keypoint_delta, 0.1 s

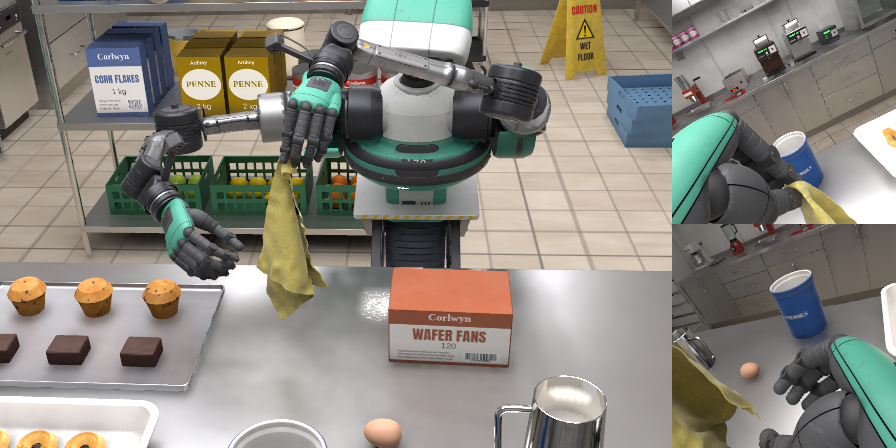R -193 676 1145, 86 49 -12, -11 -4 -99, 31, tips 15 24 124, 21 71 125, 4 70 125, -13 71 122, -28 73 109. L -90 508 1143, -29 87 -39, 8 43 90, 0, tips 15 -39 125, 22 -50 126, 4 -50 126, -13 -47 122, -27 -49 109. Camera 872, -2 48 88, 100 4 0

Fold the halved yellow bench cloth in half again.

R516496507503498486493498479t500499500i500499500m500501500r500500500l500500500 L500500500t502484495i498509497m500503499r500499500l500500500
